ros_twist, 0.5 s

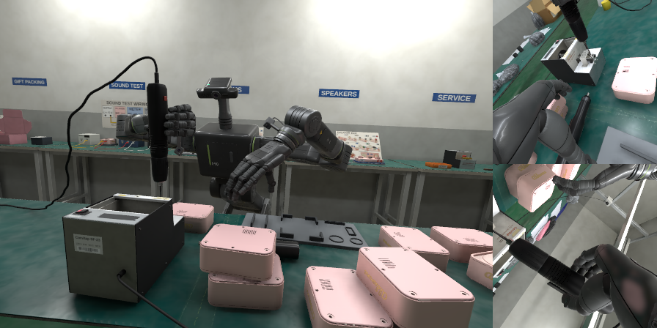R 716 91 281, 99 -11 -5, 10 99 -2, 40, tips 15 20 125, 21 75 125, 4 76 126, -12 75 122, -28 72 109. L 622 285 133, -2 -18 -98, -82 57 -8, 96, tips 15 22 118, 21 -115 119, 4 -116 120, -13 -116 117, -29 -113 96. Base. Camera 1165 436 303, -94 -29 -17, -30 95 5

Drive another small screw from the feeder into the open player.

right_twist: {linear: {x: -0.186, y: 0.052, z: -0.027}, angular: {x: 0.00, y: -0.01, z: 0.00}}
right_gripper: {position: 0.025}
right_thumb: {thumb_x: 0.000, thumb_y: 0.000, thumb_z: 0.000}
right_index: {index_x: 0.000, index_y: 0.000, index_z: 0.000}
right_middle: {middle_x: 0.000, middle_y: 0.000, middle_z: 0.000}
right_ring: {ring_x: 0.000, ring_y: 0.000, ring_z: 0.000}
right_little: {little_x: 0.000, little_y: 0.000, little_z: 0.000}
left_twist: {linear: {x: 0.000, y: 0.000, z: 0.000}, angular: {x: 0.00, y: 0.00, z: 0.00}}
left_gripper: {position: 0.096}
left_thumb: {thumb_x: 0.000, thumb_y: 0.000, thumb_z: 0.000}
left_index: {index_x: 0.000, index_y: 0.000, index_z: 0.000}
left_middle: {middle_x: 0.000, middle_y: 0.000, middle_z: 0.000}
left_ring: {ring_x: 0.000, ring_y: 0.000, ring_z: 0.000}
left_little: {little_x: 0.000, little_y: 0.000, little_z: 0.000}
cmd_vel: {linear: {x: 0.000, y: 0.000}, angular: {z: 0.000}}
